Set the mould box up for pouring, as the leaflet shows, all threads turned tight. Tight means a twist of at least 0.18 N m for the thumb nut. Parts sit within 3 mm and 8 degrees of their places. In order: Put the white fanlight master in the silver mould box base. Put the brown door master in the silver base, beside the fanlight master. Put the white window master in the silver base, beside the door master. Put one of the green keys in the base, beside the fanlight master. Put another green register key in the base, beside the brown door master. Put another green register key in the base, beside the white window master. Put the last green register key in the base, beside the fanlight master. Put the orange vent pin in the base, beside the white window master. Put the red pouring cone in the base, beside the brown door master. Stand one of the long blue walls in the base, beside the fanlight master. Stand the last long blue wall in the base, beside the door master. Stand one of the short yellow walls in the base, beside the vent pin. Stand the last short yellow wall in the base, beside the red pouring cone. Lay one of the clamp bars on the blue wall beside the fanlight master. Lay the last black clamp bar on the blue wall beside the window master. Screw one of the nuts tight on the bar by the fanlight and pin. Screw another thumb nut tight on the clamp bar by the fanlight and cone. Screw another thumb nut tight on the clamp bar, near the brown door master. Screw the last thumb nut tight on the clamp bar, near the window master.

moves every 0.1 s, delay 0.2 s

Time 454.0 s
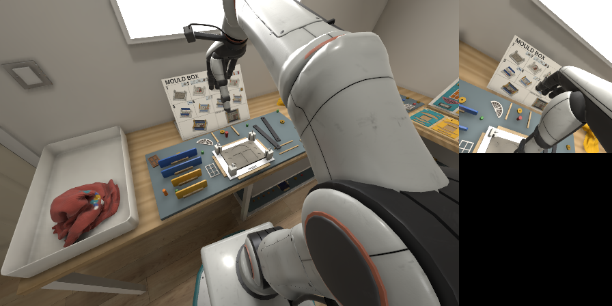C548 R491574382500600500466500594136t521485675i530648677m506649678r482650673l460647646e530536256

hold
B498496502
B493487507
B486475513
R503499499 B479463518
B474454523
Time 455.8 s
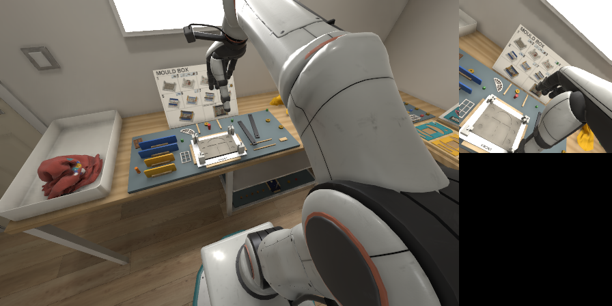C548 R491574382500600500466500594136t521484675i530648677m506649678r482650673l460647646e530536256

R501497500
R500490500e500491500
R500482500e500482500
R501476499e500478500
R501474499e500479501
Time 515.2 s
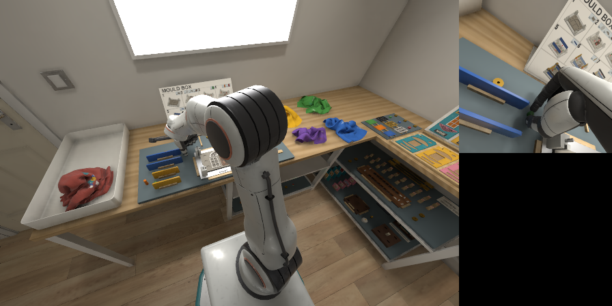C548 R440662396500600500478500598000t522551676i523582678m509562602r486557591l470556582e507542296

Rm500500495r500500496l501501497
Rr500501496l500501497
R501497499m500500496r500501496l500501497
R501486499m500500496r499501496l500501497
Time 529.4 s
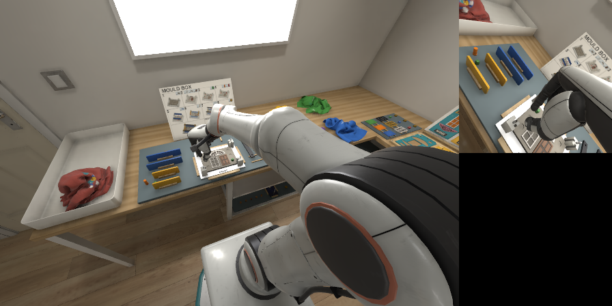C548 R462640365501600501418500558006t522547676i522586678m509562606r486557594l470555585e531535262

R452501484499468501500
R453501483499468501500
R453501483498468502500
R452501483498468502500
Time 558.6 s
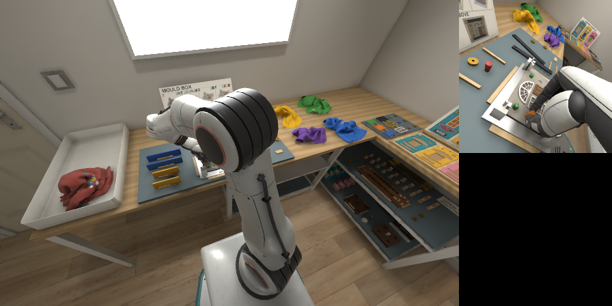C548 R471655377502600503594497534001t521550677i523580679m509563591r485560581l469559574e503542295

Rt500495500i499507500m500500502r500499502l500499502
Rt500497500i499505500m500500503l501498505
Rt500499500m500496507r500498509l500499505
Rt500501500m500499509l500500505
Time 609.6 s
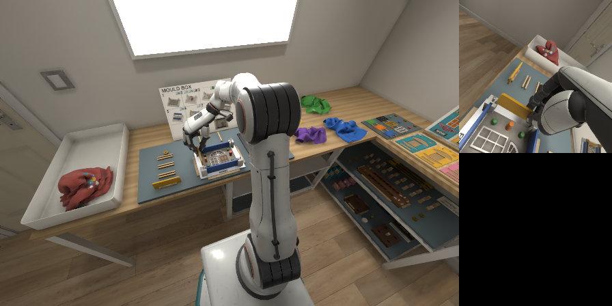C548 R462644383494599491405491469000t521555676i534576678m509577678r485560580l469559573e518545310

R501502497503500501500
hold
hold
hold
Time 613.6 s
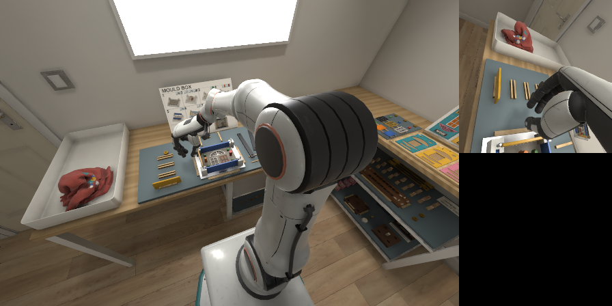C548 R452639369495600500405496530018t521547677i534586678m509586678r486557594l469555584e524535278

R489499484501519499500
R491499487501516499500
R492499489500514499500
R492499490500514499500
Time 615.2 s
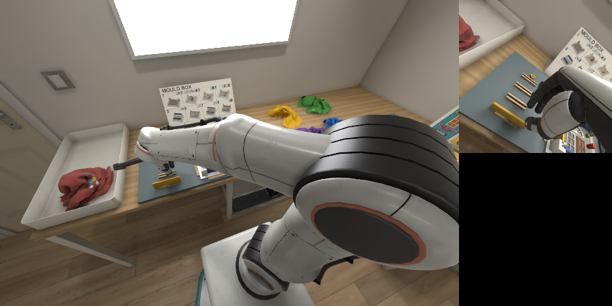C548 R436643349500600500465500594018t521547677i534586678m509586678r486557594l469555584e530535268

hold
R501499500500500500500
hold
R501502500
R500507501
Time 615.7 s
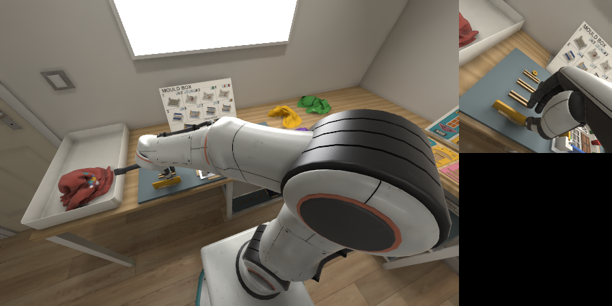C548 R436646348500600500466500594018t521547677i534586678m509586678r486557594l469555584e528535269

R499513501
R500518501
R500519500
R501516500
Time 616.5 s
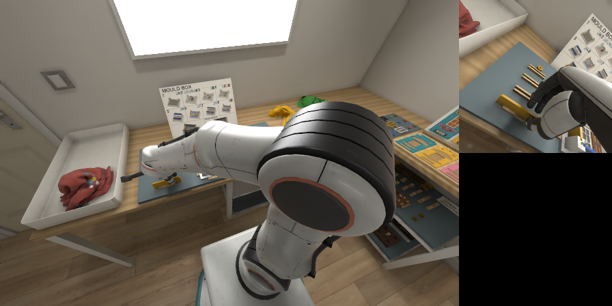C548 R435656349500600499466501594018t521547677i534586678m509586678r486557594l469555584e523535272

Rt500506500i500494500m500496500
Rt500507500m500495500
Ri500493499m500495500
Rt500506499i500493499m500495500
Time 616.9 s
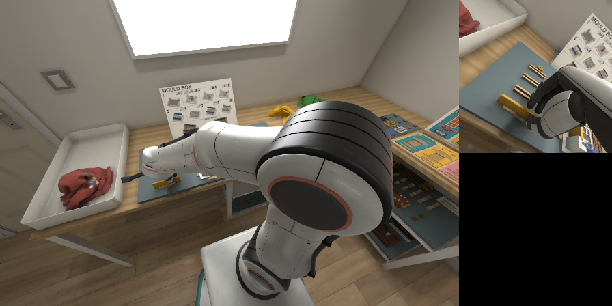C548 R435656349500600499466501594010t521551677i534582679m509583678r486557594l469555584e523535272

Rt500506500i500494500m500495500
Rt500501500i499500500m500495500
R501500500t500504498i499498499m500499499
Rt501514495i498493497m500495497r500501497l501501498
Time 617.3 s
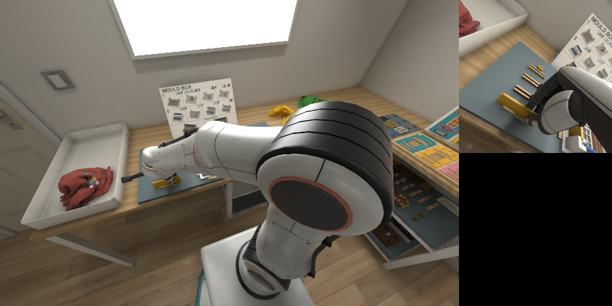C548 R435656349500600500466501594003t521554678i534578679m509578679r486557594l469555584e523535272

Rt502523491i498489496m499492495r500500496l501501496
Rt503526490i497487495m499489494r500500496
Rr500500496l501501496
Rm499489495r500500496l501501497
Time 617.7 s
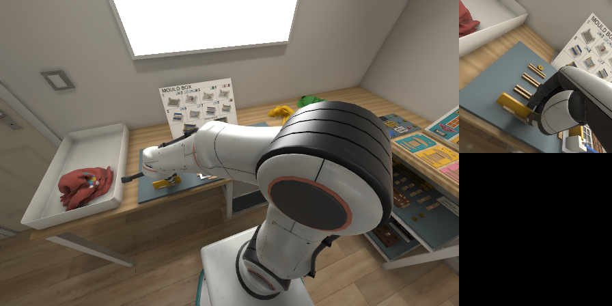C548 R435656349500600499466501594000t521556676i534577678m509578677r486557590l470556581e523535273

Rt503524491r500500496l501501497
Rr500501496l500501497
hold
Rr500501496l500501497
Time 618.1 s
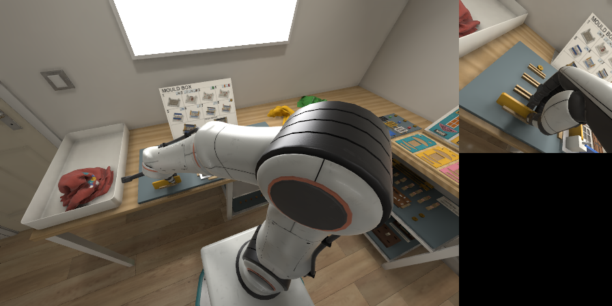C548 R435656349500600499466501594000t521556676i534577678m509578677r486558585l470558576e523535273

hold
R501499501r499501497l500501497
R501499502
Rr499502498
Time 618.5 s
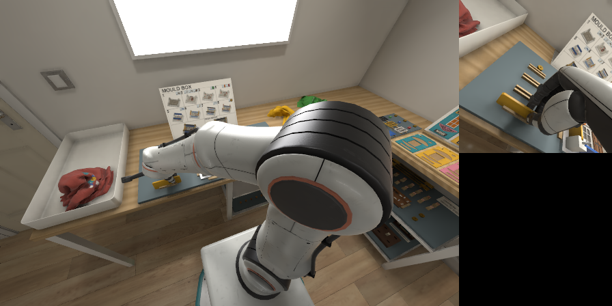C548 R435656349500600499466501594000t521556676i534577678m509578677r486558581l469559573e523535273

hold
hold
R501486500
R502473501
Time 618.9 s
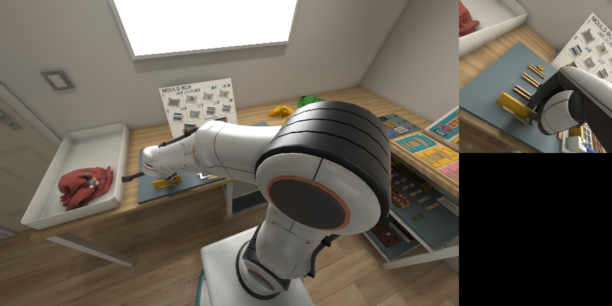C548 R435656349500600499466501594000t521556676i534577678m509578678r486560580l469559573e523535273

R504467501500502501500
R507467502500504500500
R512469505500507500500
R518470508500510500500
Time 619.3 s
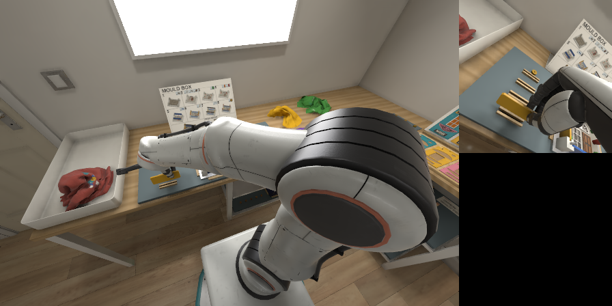C548 R437644350500600500469500595000t521556676i534577678m509578678r486560580l469559572e529535268

R529474513501517500500
R538478518501523500500
R548486522501529499500
R554495525501532499500
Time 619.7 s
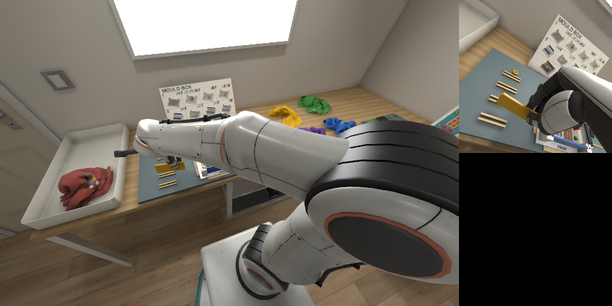C548 R448633356499600501493499600000t521556676i534577678m509578678r486560580l469559572e535535264

R557499527502534499500
R558499527502535498500
R557499526501535497500
R556501526501534497500
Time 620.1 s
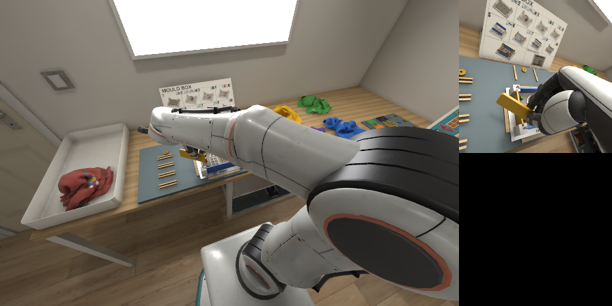C548 R471631367499600503541498591000t521556676i534577678m509578678r486560580l469559572e533535264

R556501527502534497500
R557502527502534497500
R554506526501533497500
R550512523501530497500
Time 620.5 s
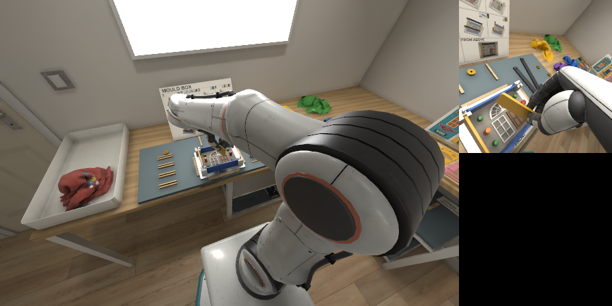C548 R498632380502600503583496555000t521556676i534577678m509578678r486560580l469559572e526535272

R532520515501519497500
R515524506501509498500
R504516501
hold
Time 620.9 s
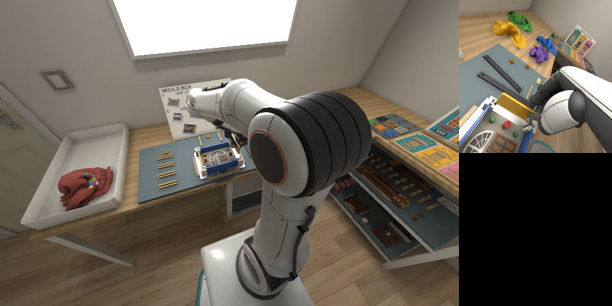C548 R510639385504600502594495533000t521556676i534577678m509578678r486560580l469559572e521536283

hold
hold
R500501499503499498500t502524491r500502499
R499502498505499497500
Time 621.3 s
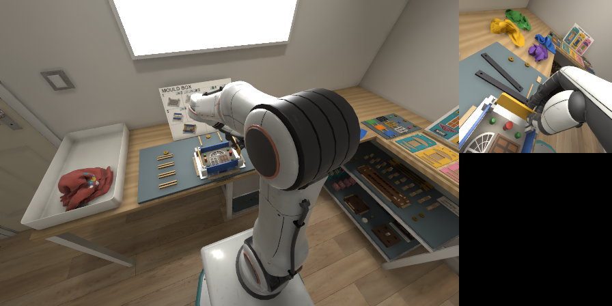C548 R510640385505600503594494533000t521556676i534577678m509578678r486560580l469559572e520536284

R499503497506500497500
R500502498506500498500
R500505498
R501506499
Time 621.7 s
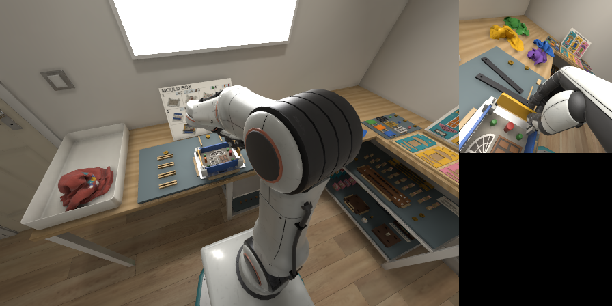C548 R509642385509599512593487533000t521556676i534577678m509578678r486561579l469559572e520536282

R502505498
R502502497
R501501498498500499500
R500502500497500499500
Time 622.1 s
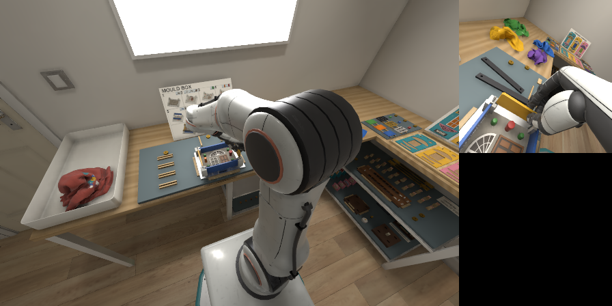C548 R510644384509599512593488533000t521556676i534577678m509578678r486561579l469559572e520536282

R500503501496500499500
R500503501496500499500
R500503501
R501502501
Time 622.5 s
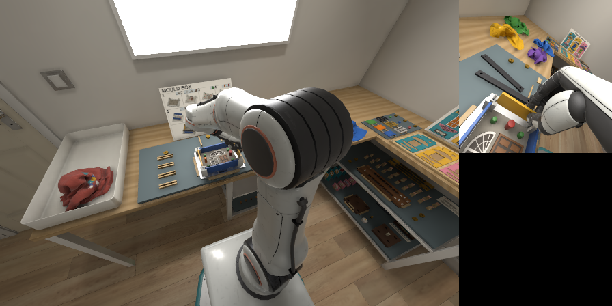C548 R509645384511599506593488534000t521556676i534577678m509578678r486561579l469559572e518537285

R501500500
hold
hold
hold
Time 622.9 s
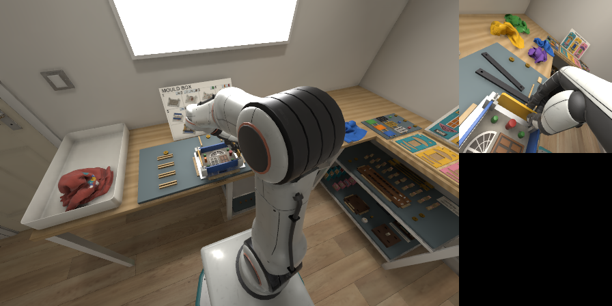C548 R509645385511599506593488534000t521556676i534577678m509578678r486561579l469559572e518537286

R501504500
R501510500
R501515500
R500516500
R500513500
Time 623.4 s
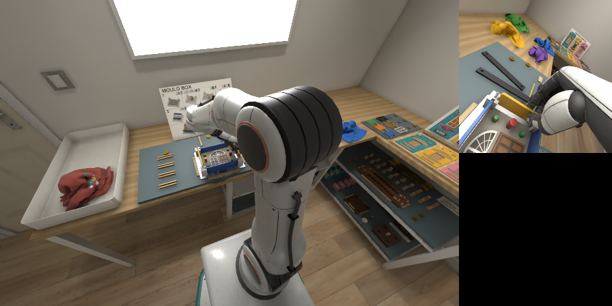C548 R509648385511599506593488534000t521556676i534577678m509578678r486561579l469559572e517537288

R501510499
R501505499
hold
hold
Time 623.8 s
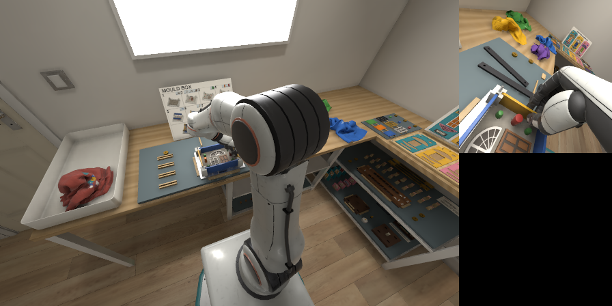C548 R509654385511599506593488534000t521556676i534577678m509578677r486561579l469559572e516538290

Rt501518494i498490497m500492497
Rt500506498i499497499m500497499
Rt500499500i500501500m500501500
Rt500499500i500501500
Rt500499500i500502500m500502500
Rt500498500i500502500m500502500
Rt500494500i500507500m500506500r500499502l500499502
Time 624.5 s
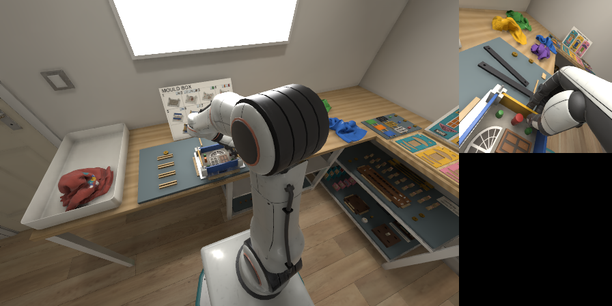C548 R509654385511599506593488534004t521554677i534579679m509579678r486561579l469559572e516538290

Ri500505500r500500505
Rt501496500m500503500r500497508l501497507
Rt501499500r500499504l501499504
Rr500496506l501497505
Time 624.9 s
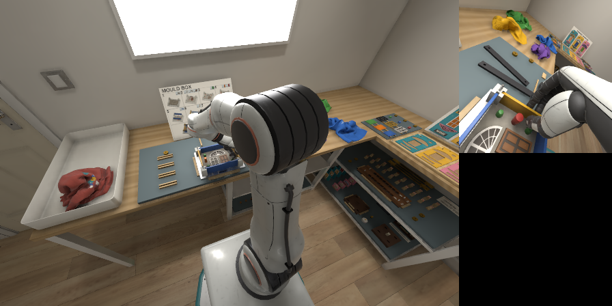C548 R509654385511599506593488534015t520548677i534585678m509585678r486561583l469558574e516538290

Rr500498506l501498504
Rr500499506l501498504
Rr500500503
Rr500500502l500501502
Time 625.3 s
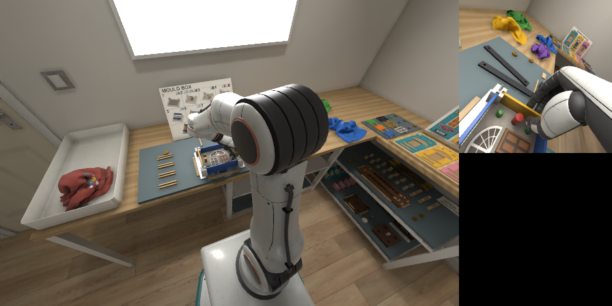C548 R509654385511599506593488534015t521548677i534585678m509585678r486557592l470554582e516538290

R501497500
R501485500
R502472502t500502500i500498500m500498500l501501501
R508467515498501501500t500504499i500497499r500500499l501500500
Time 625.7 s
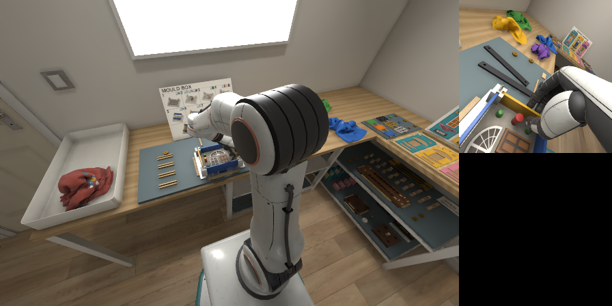C548 R510653385511599506593488534015t521548677i534585678m509585678r486557594l469555584e517538289

R515471532497501503500t500502500i500498500r499500500l500500501
R521484546496502504500
R525495552496503505500
R525508551496502505500
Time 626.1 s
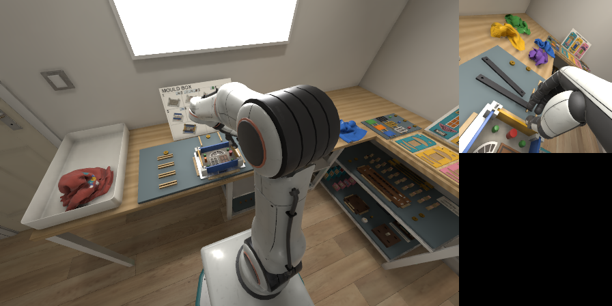C548 R513640394508600503594491533011t521551676i534582678m509583678r486557594l470555584e518538293

R522515543497502504500r501500500l501500500
R512522524
R504523508
R500515499502500500500
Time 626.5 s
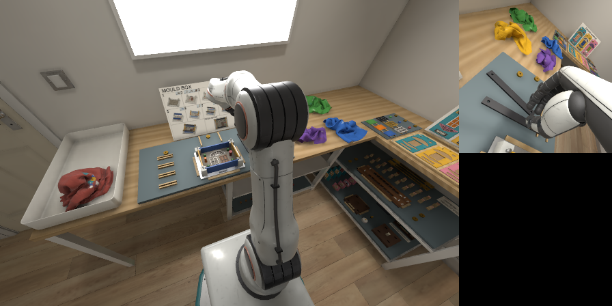C548 R522646414501600495595500530011t521550677i534583678m509583678r486557594l470555585e517545309

hold
R500500499
hold
hold
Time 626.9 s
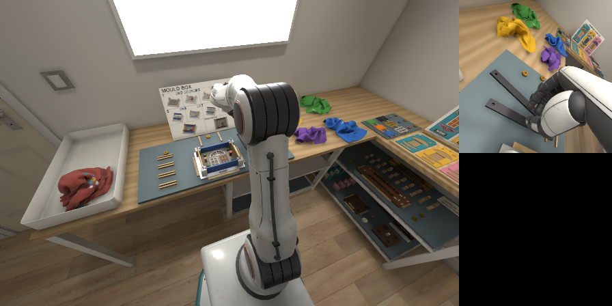C548 R523650414501600496595500530011t521550677i534583678m509583678r486557594l470555585e517545310

hold
R500499498
hold
R500499498
hold
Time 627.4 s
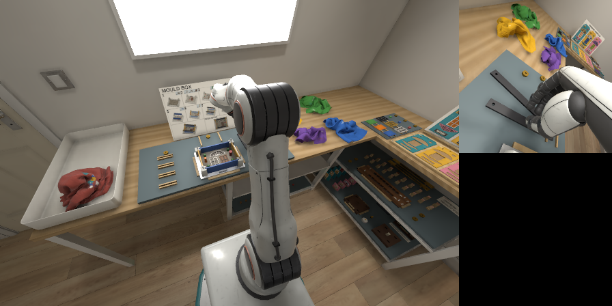C548 R522650414501600497595500530011t521550677i534583678m509583678r486557594l470555585e517545310

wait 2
R501505500
R501512501500499500500
R501518500
R501520500
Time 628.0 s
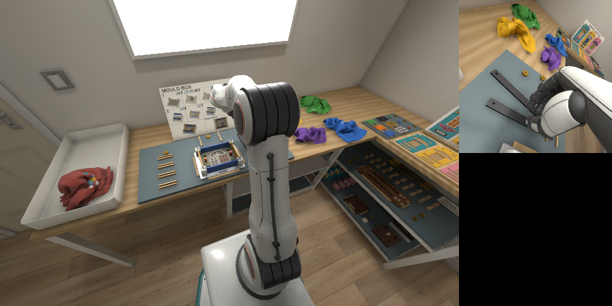C548 R522652414501600496595500530011t521550677i534583678m509583678r486557594l470555585e516546311

R500517499
R500512499
R500505499
R501501499
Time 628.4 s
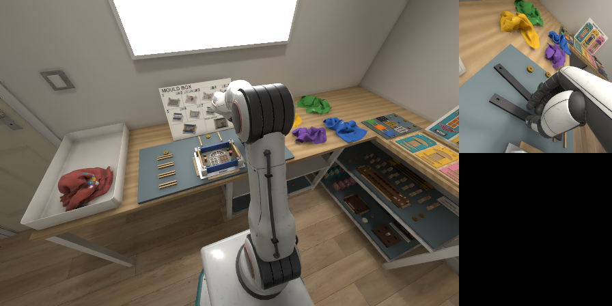C548 R522660414501600496595500531011t521550677i534583678m509583678r486557594l470555585e516548314

Rt500503500i500496499m500498500
Rt500505500i500494499m500495500
Ri500494500
Rt500506500i500501500m500501500
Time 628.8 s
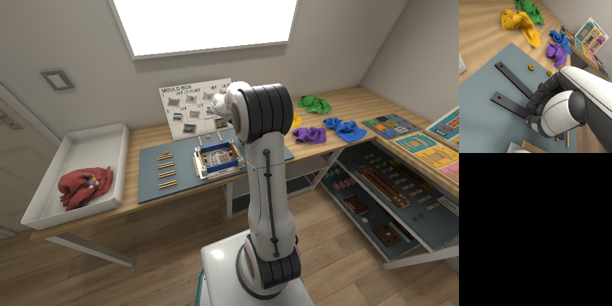C548 R522660415501600497595500531008t521551677i534579678m509581678r486557594l470555585e516548314

Rt500507499m500501499
Rt500508499
Rt501506498i499495499m500496499r500500499l500500499
Rt501510496i499492498m500493498r500500496l500500497
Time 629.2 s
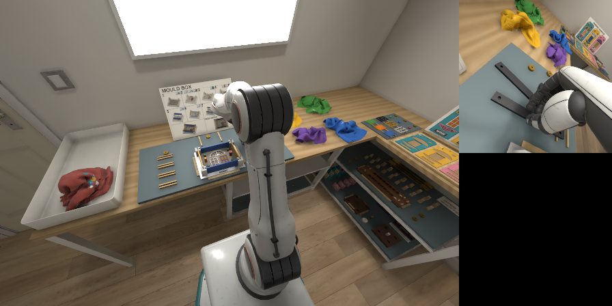C548 R522660415501600497595500531004t521555677i534580678m509582678r486557594l470555585e516548314

Rt502511495i498491498m500492497l501501496
Rr500500496l501501496
Rr500500496l501501496
Rr500500496
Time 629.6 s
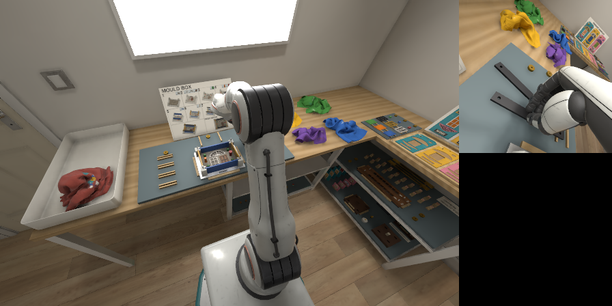C548 R523660415501600497595500530000t521556676i533575677m509580678r486557590l470556581e516548314

Rr500501496l501501497
R500499499r499501496l500501497
R500489499
R499477499r499501496l500501497
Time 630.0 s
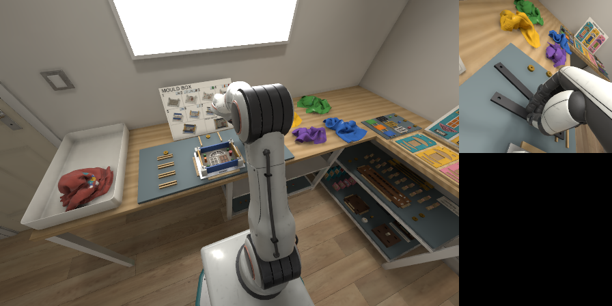C548 R523660415501600497595500530000t521556676i533575677m509580678r486557585l470557576e516548314

R498468499500498501500
R497467498500496500500l500501497
R495468497500494500500r500502498
R490469496500490500500
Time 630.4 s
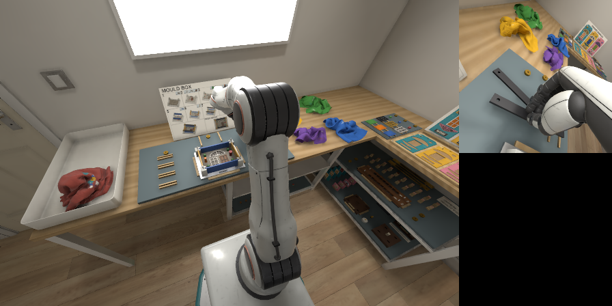C548 R521647414501600497594500534000t521556676i533574677m510580678r486558581l469559573e517545309

R484472493500484500500
R477476491501477500500r499502499
R472484489501472500500
R470492488501470501500
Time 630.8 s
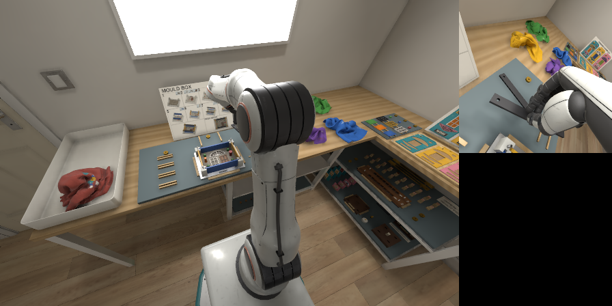C548 R513636412502600498581499559000t521556676i533574677m510580678r486561579l469559572e518540298

R469498488501468501500
R469499488501467501500
R469499487501467502500
R469499488500468502500
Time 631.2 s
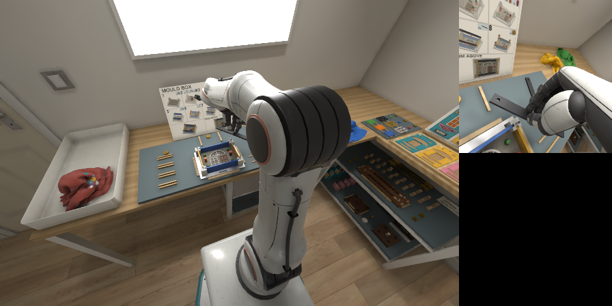C548 R501635407503600500549499587000t521556676i533574677m510580678r485561579l469559572e521536285

R469499488500468502500
R469500489500468502500
R472501489501471503500
R476503490500474503500
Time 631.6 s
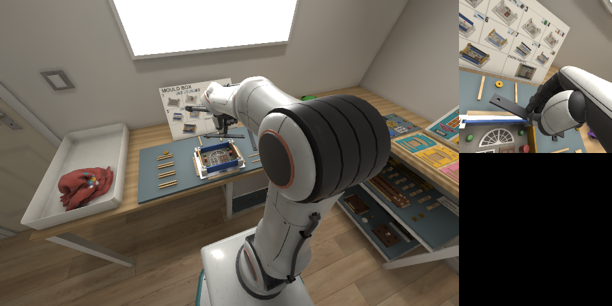C548 R486635402502600501498499600000t521557676i533574677m510580678r485561579l469559572e524535278

R481507493500479503500
R488513496500487502500
R494513497500493502500
hold
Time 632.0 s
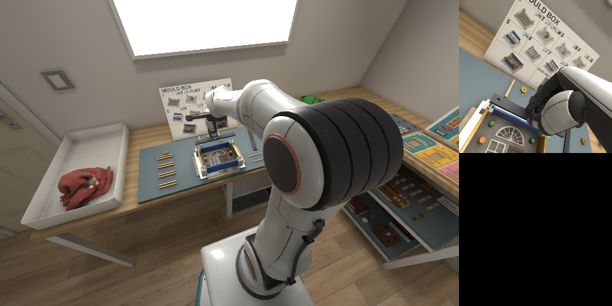C548 R479638399501600502473498596000t521557676i533574677m510580678r485561579l469559572e524535278

hold
hold
R501500500
R501501499501502501500
